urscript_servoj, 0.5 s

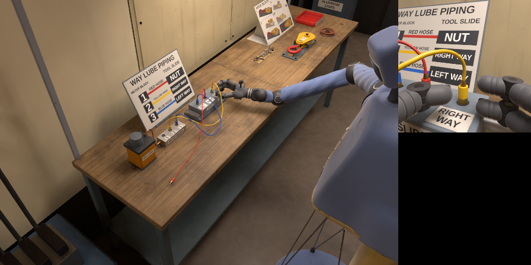R joints 44 58 -74 96 28 -6 157, 958 -339 103, 93 36 1, 36 -93 -3, 28, tips 0 -26 159, 15 24 160, -15 25 160. Torso joints 772. Base. Camera 3 1018 1294, 46 -57 -68, -79 -61 -2
servoj([0.7618, 1.0175, -1.2934, 1.6707, 0.4806, -0.1098, 2.7326])
rq_move(209)
set_thumb([0.000, -0.026, 0.159])
set_index([0.015, 0.024, 0.160])
set_middle([-0.015, 0.025, 0.160])
set_torso([0.772])
set_base([0.000, 0.000, 0.0000])

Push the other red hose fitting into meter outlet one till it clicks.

servoj([0.7486, 1.0941, -1.3215, 1.7438, 0.4988, -0.0493, 2.6484])
rq_move(210)
set_middle([-0.015, 0.024, 0.160])
set_base([0.000, 0.000, 0.0006])
